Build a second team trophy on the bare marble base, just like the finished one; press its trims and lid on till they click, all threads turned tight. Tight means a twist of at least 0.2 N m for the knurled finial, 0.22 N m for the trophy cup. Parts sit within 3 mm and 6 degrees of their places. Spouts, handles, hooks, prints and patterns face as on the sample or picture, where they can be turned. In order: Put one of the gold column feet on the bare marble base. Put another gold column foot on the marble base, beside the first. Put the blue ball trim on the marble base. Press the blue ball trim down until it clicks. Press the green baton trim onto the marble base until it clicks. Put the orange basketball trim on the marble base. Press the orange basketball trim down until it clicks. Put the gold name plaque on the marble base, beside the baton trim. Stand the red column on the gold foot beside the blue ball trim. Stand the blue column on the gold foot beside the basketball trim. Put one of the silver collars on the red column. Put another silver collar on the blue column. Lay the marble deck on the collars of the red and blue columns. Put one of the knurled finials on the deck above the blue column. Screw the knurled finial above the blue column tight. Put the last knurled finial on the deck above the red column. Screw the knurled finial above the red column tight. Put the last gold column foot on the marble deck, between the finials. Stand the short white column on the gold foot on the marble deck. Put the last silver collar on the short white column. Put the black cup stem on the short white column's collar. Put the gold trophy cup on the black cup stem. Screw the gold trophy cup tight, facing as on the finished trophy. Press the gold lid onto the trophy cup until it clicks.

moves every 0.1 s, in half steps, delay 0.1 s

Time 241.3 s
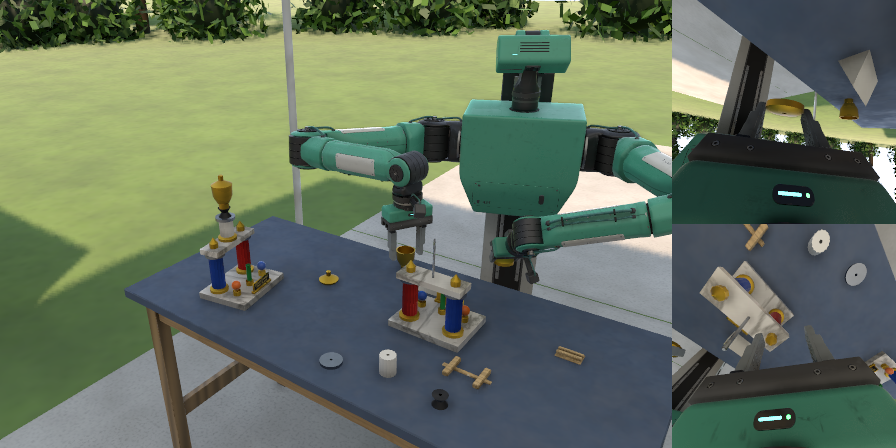C525 R532664551500600500409500459060e477616623 L602682595494568574400501492052e690617529

R473540420498478500500 L437414491500478500500
R474556427498480500500 L438414493500476500500
R477568433498482500500 L437416489500474502500
R480572435498482500500 L434418484500474502500
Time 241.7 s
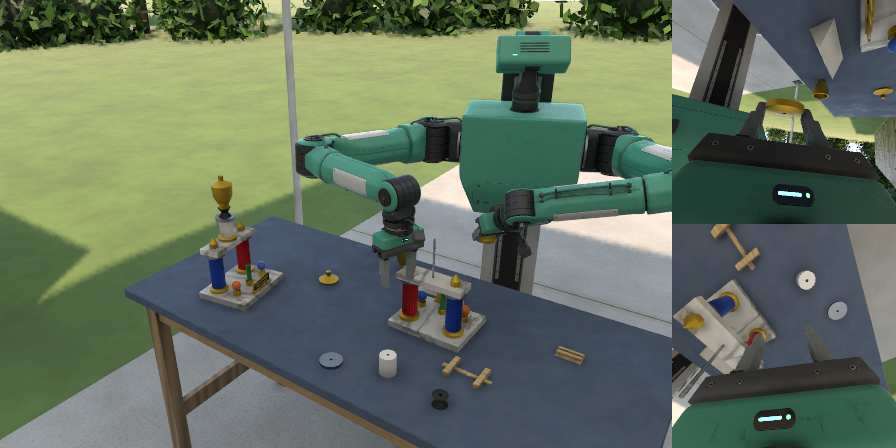C525 R526674534500600500416500445060e482621614 L588664593482568571403501475052e685607531

R480574439498482502500 L434424472500472500500e482480503
R481576442498484502500 L430432460500468500500
R486580458498488500500 L431446448500466502500
R491578475498492500500 L433458437500464502500
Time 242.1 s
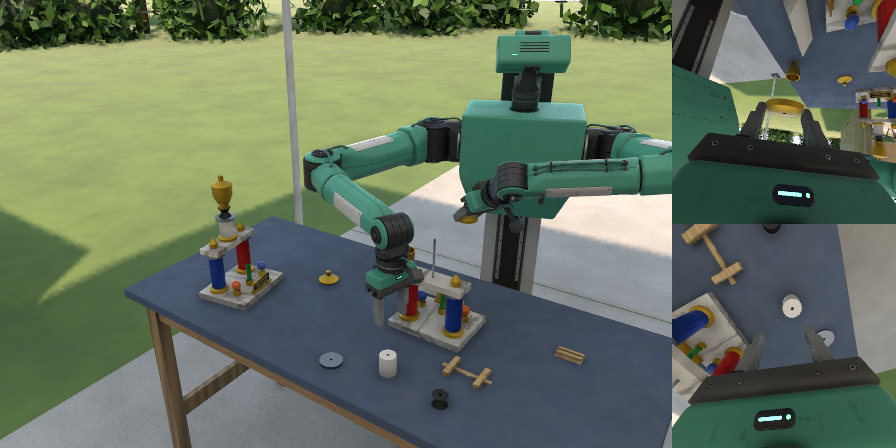C525 R521690521500600500424500435060e487628606 L573648586467568566411501454052e681601532

R496560489 L438470428500464502500
R502538498 L443480425500464500500
R502518502 L447484424498464500500e484506499
L452490429498468500500e486506499
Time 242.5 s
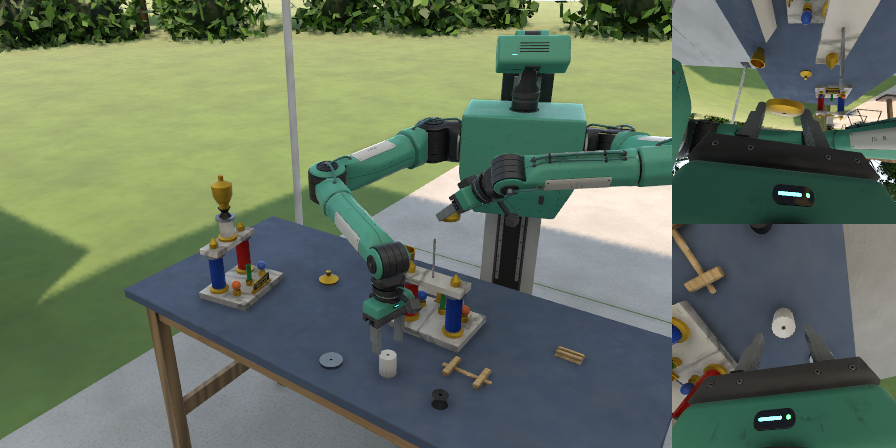C525 R520702519499600500425500433060e489633605 L558642569449568553429501430052e679599532

L463506444500474502500
L475522462500482502500
L488530480498490500500
L497530494
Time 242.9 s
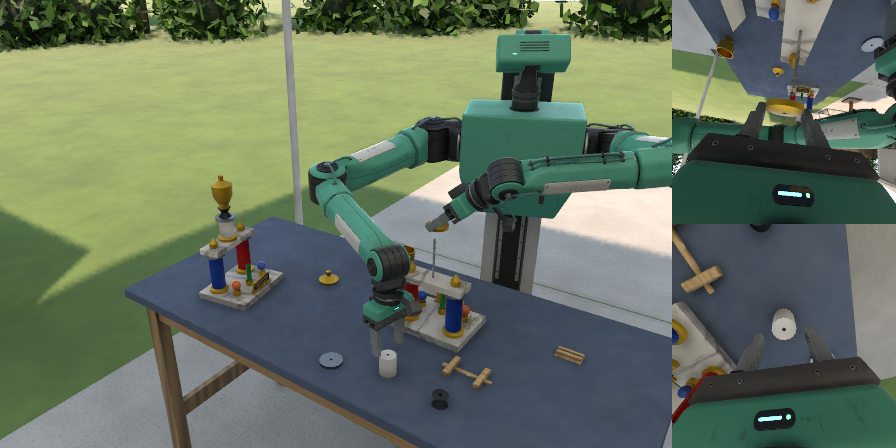C525 R520702519499600500425499433060e489633605 L551645559441567545439500421052e676600532

L502518502
hold
hold
hold
hold
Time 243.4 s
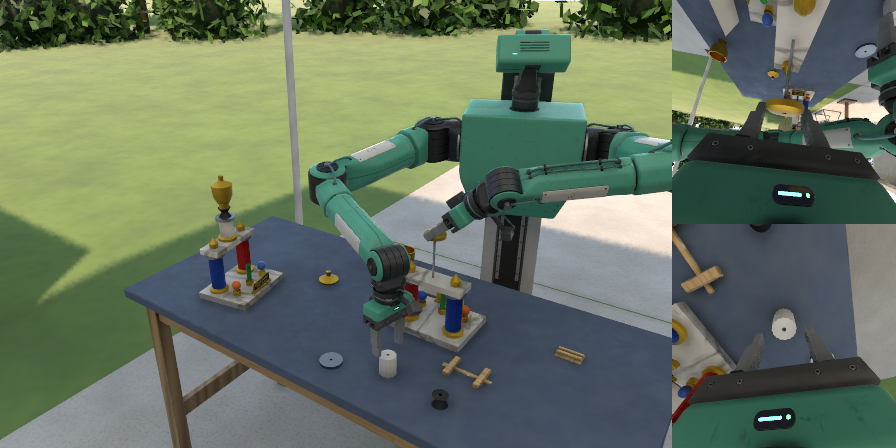C525 R520702519499600500425499433060e489633605 L551648559441568545439500420052e676602532

hold
L503500504
L503504504
L503508504
L502508502
L502506502
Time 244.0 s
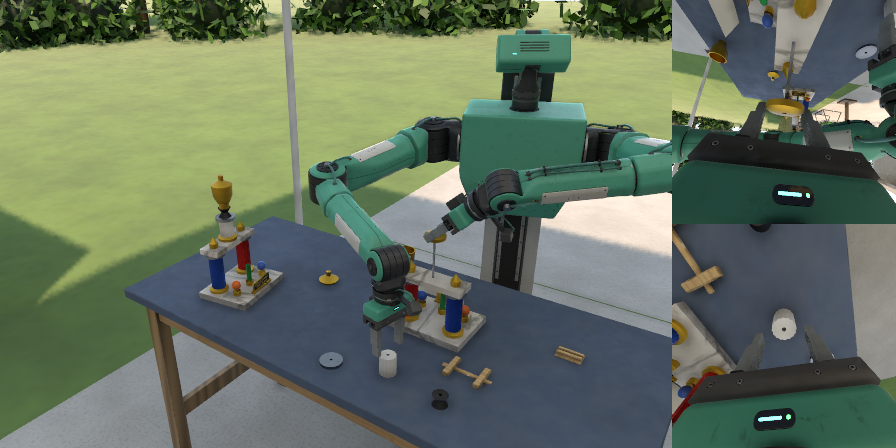C525 R520702519499600500425499433060e489633605 L551650559441568545439500420052e676602532

L502506502
L502508502
L502508502
L502504502
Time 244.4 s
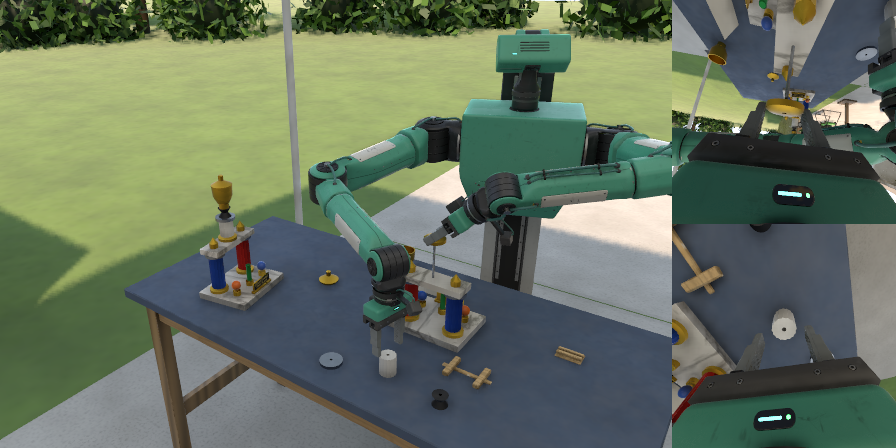C525 R520702519499600500425499433060e489633605 L551652559441568545439500420052e676604532

L502500502
hold
hold
R502514502 L502514502
R502530502 L502532502
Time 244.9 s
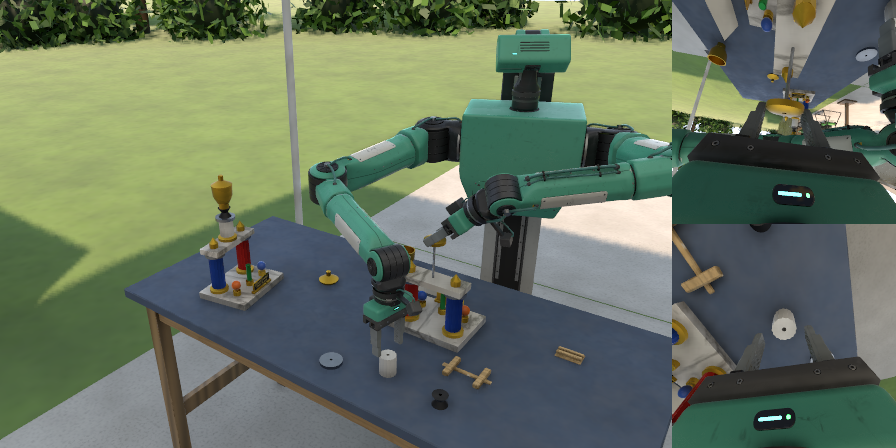C525 R520703519499600500425499433060e489633605 L551653559441568545439500420052e676604531

R502540500 L502548502e491530496
R500542500 L502570502e491534496
R500536498 L500580502e489538496
R502518500 L502562502
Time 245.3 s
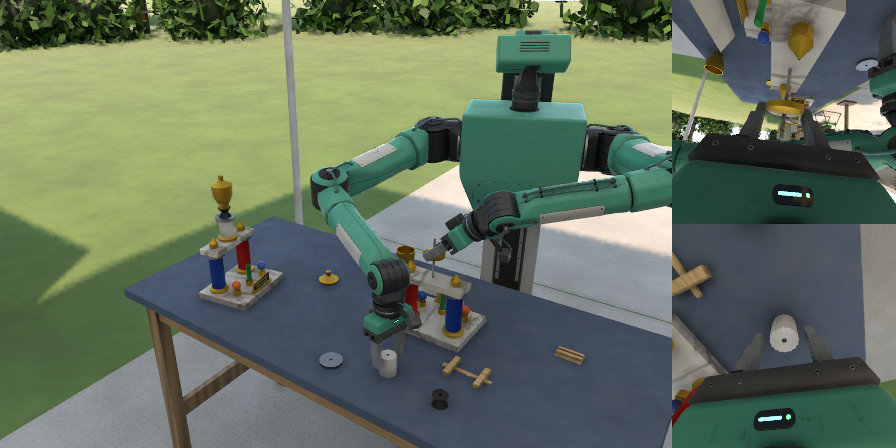C525 R520713518499600500425500433060e490638604 L551667559441567545439500421052e675610531

R503504504 L505554503
R503500504 L503546504
L502532502
L502518502
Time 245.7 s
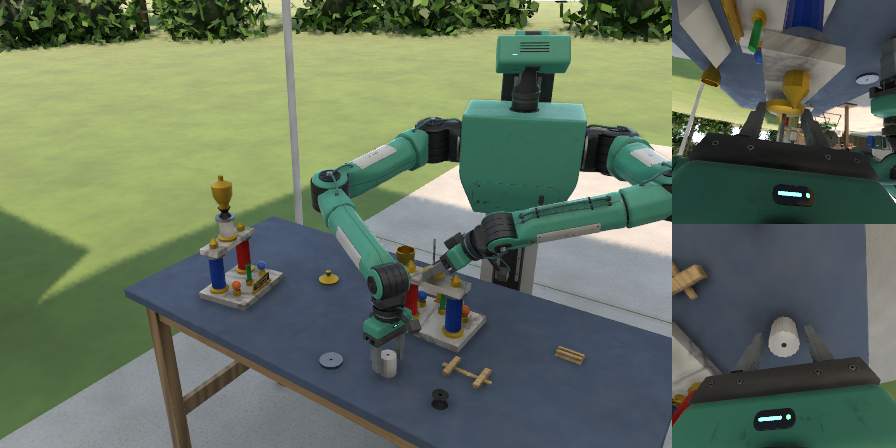C525 R520713518499600500425499433060e490638604 L551676559441568545439500420052e674616530

hold
hold
R502498502500500500460 L502500502500500500515
R502498500500500500460
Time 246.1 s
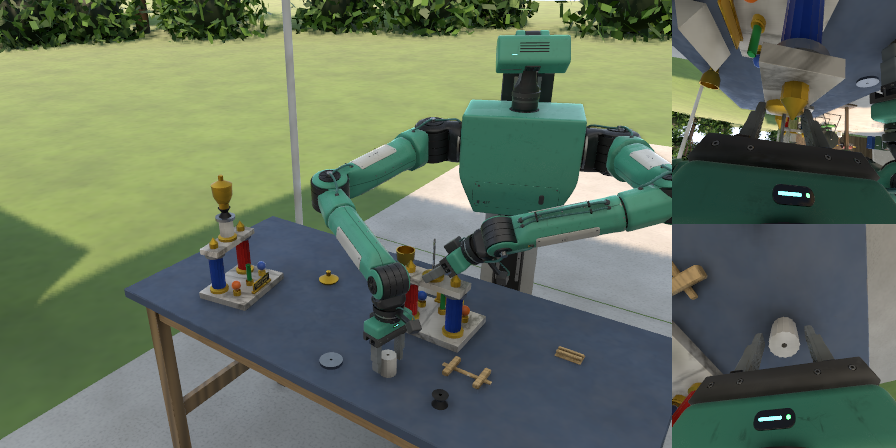C525 R520713519499600500425499433060e490638604 L551676559441567545439500420060e674617530

R500498500500500500460
hold
hold
R502496502500500500460
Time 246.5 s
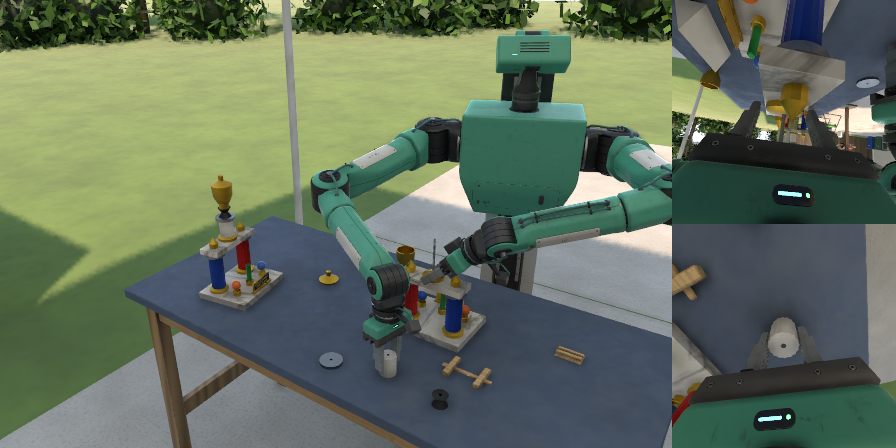C525 R520713518499600500425500433039e490638604 L551677559441567545439500420067e674617530

hold
hold
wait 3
R502478502 L515484491
R502456502 L527470483
